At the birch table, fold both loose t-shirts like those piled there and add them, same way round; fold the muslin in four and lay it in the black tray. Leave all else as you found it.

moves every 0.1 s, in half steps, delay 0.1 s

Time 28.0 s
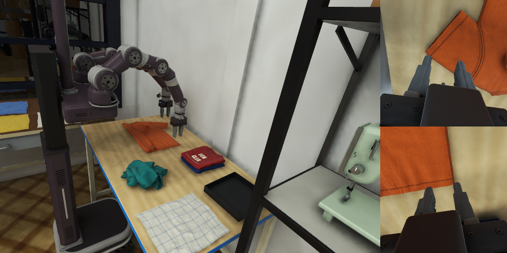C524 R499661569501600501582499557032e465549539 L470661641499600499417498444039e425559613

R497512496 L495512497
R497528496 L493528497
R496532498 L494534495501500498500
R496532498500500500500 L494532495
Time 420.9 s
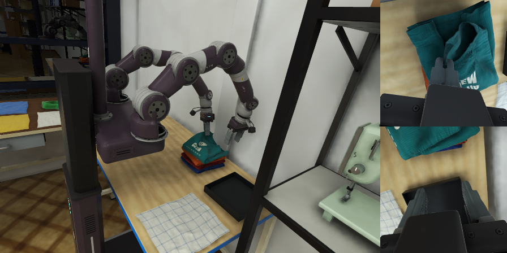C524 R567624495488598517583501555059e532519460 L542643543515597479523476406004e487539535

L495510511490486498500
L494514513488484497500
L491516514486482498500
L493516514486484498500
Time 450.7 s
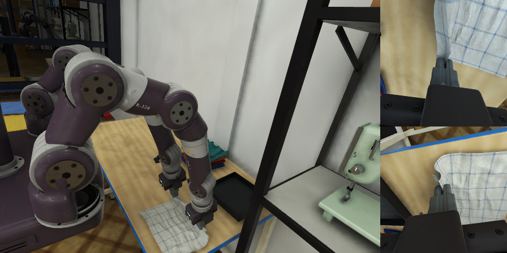C524 R528657393512596524418523448002e496539366 L501659429512597523418523447002e460543418

R462508477505500494500e453514469 L466506479505500494500e487502490
R464510478505502494500e470510479 L467508480503502493500
R467512480504502495500 L470510479503502493500
R469514481504500495500e504502497 L472514480505500494500
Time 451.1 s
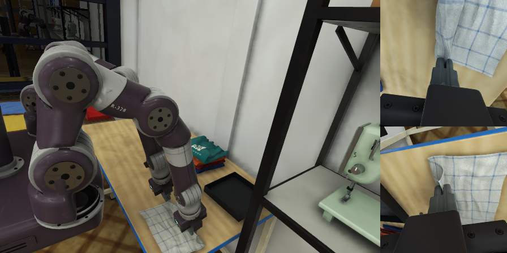C524 R520659388516595528419529449002e487541360 L494660425517595527419529449002e455542413

R471518482505500494500e513504502 L471518482505500494500
R475522482504502491500 L475522484503502493500
R479522483504502491500 L478522485503502493500
R484516488 L481516489
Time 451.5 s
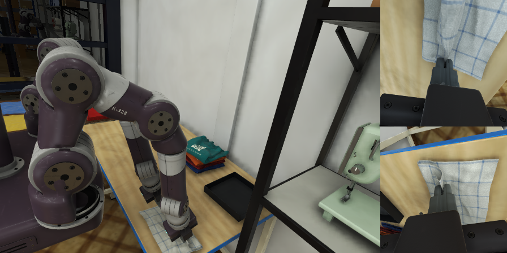C524 R515664385521593531420535451002e487543359 L489665421521593530420534451002e448547409

R490510493502500496500 L487510494502500496500
R495504497 L495506497
R496500500
hold
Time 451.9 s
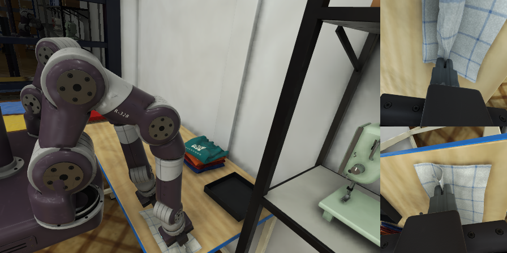C524 R513666383523592532421537452002e488545359 L487667420523592531421537451002e445550408

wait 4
R499500502
hold
hold
hold
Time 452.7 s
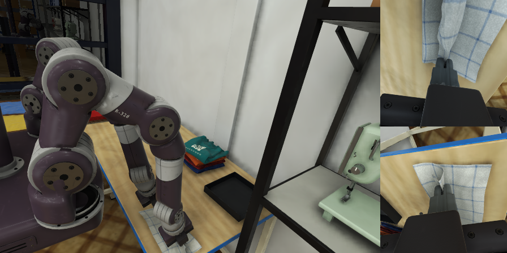C524 R513666383523592532421537452002e488545359 L487667420523592531421537451002e445550408

R498492499498500499500e506490505 L497492501
R498484499497500501500 L497484501499498502500
R499472502494498504500 L499472502496498505500
R503460504493496506500 L501462503492496507500
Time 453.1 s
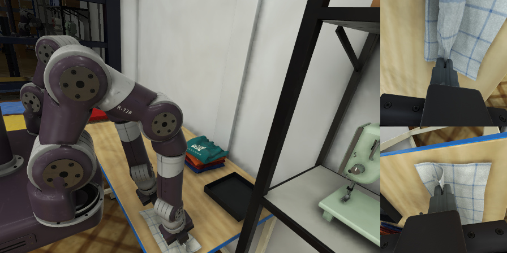C524 R513664383522593530420535451002e489543360 L487665420522593531421535450002e446549408

R506448507491494509500 L502450505489494508500
R506442507489494510500 L502442505489494510500
R508440511486494511500 L500440504489494510500
R511444514486494511500 L500442504487494509500
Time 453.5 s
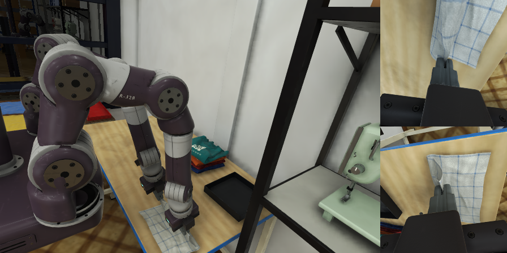C524 R515653385515596524421526445002e491532362 L488653421515596524421526445002e450537410

R513448515489490510500 L499448506487490509500
R512452517490486506500 L497454505489486508500
R509462518492484503500 L496462505493484506500
R507470517495484502500 L494468504495484502500
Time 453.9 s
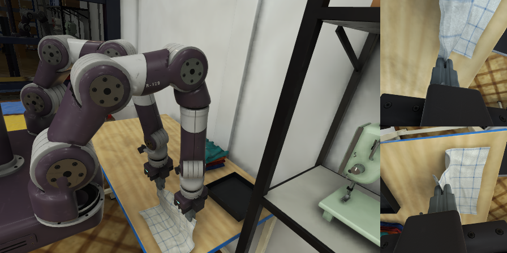C524 R518641388508598516424517437002e499518369 L488642422508598516425516436002e453524414

R507472519495486502500 L493472506496486500500
R506476520497486501500 L493476506496488500500
R504482520497488501500 L495480506497488501500
R505482518497490501500 L496482505497488501500
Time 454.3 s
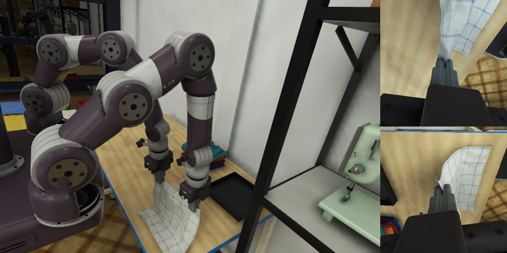C524 R520636392506599514432514428002e502512374 L487637423506599513431514428002e451518416

R505482518496490503500 L494482504497490501500
R503482517495490502500 L493482506497490501500
R506476525493486501500 L491476509496486500500
R512468539493478501500 L490468513493480501500
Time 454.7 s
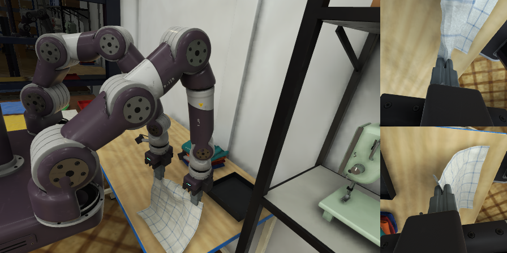C524 R522632396504599512437511423002e500510375 L486633424504599512438512423002e450515417

R513466546493476501500 L488466516492476503500
R512468550493476501500 L488468516492476503500
R512472550493476501500 L488472516493476501500
R510476549495476502500 L489476515493476501500
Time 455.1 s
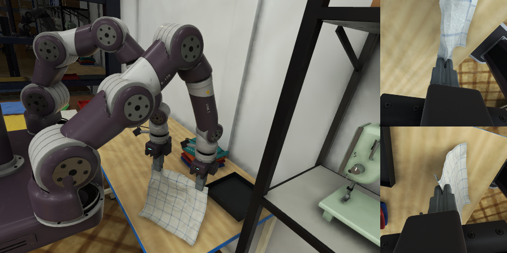C524 R525625407501600506453506412002e496509379 L484626427501600506452506412002e446510421

R507478550496474500500 L488478516495474502500
R506480552498474499500 L491480518497474501500
R503482555498474499500 L491482520498474499500
R501482558498474499500 L490484522498474499500
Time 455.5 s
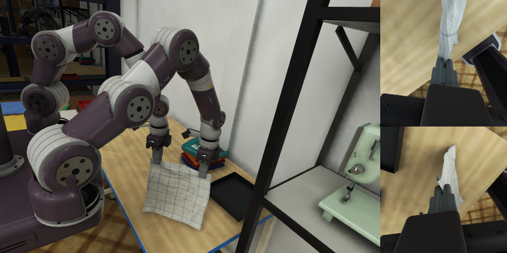C524 R527621418500600503470503405002e494511384 L482621431500600503471502404002e443507424

R498484561500474500500 L490484522500476500500
R497486563500474500500 L490486522500476500500
R495488562500476500500 L492488523498474499500
R493490561499476497500 L491490524498474499500
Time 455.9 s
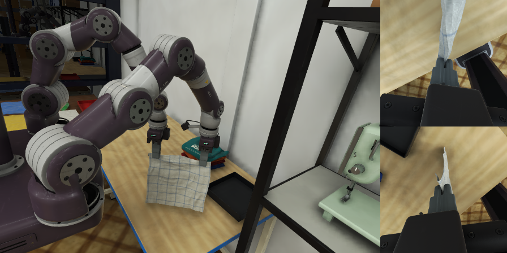C524 R527618432499600501490501401002e492516390 L481618436500600502490502401002e440505427

R493492556499478497500 L492492523498478499500
R493496548500482500500 L491494518498482499500
R494498535502488501500 L495496511500488500500
R497498521500492500500 L497498505500492500500
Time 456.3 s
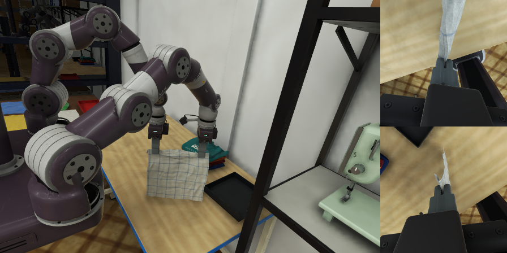C524 R526617444500600500505500400002e491522396 L479617441500600500506500400002e439504430

R498498508500496500500 L499498502
L498498499
hold
hold
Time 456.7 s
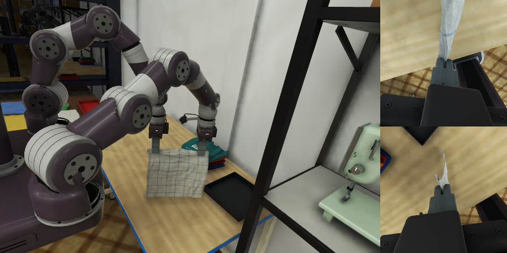C524 R526616446500600500508500400002e491524398 L479617442500600500508500400002e438504430

hold
hold
hold
R499498497 L499500497
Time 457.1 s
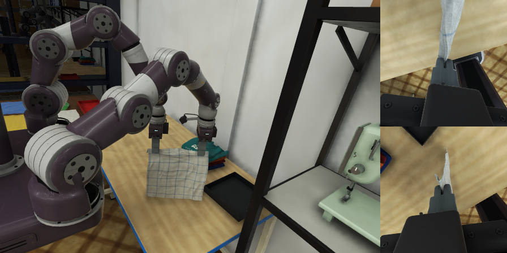C524 R526616446500600500508500400002e491524398 L479617442500600500508500400002e438504430

hold
R499498497
hold
hold
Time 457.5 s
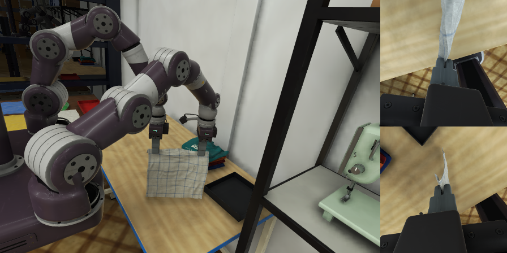C524 R526616446500600500508500400002e491524398 L479617441500600500508500400002e438504430

hold
hold
hold
hold
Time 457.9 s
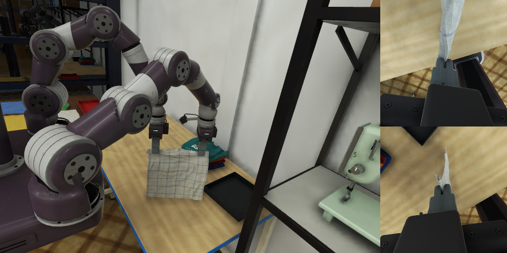C524 R526616446500600500508500400002e491524398 L479617441500600500508500400002e438504430

hold
hold
hold
hold
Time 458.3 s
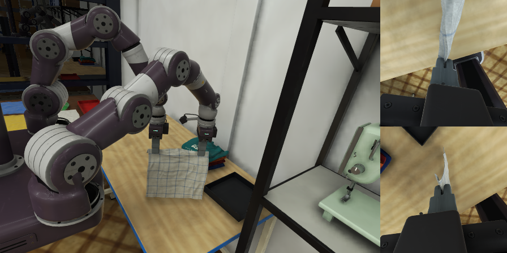C524 R526616446500600500508500400002e491524398 L479617441500600500508500400002e438504430

hold
hold
hold
hold
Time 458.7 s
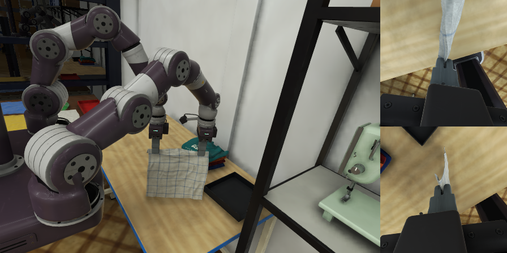C524 R526616446500600500508500400002e491524398 L479617441500600500508500400002e438504430

hold
hold
R498500495 L500500496
R500504491 L500504491
R501508483 L500510482
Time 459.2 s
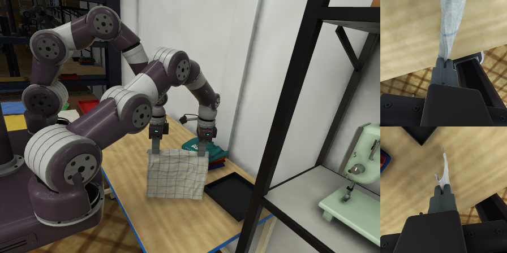C524 R526617446500600500508500400002e491524398 L479618441500600500508500400002e439504430

R500514476 L500514476
R500520471 L500520471
R500522467 L502522468
R501522465 L501524465
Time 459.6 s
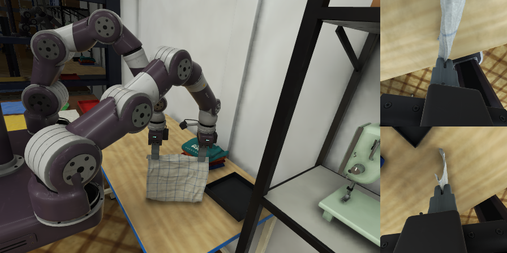C524 R526621441500600500508500400002e492523396 L480622436500600500508500400002e441506428

R501524465 L501526465
R501526465 L501524465
R501524465 L501524465
R501524465 L501526465
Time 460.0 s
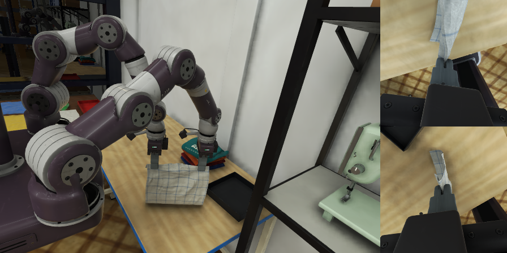C524 R527627433500600500508500400002e494522394 L480628428500600501508501400002e445509425

R501524465 L501526465
R501524465 L501524465
R501524465 L501524465
R500526467 L501526465
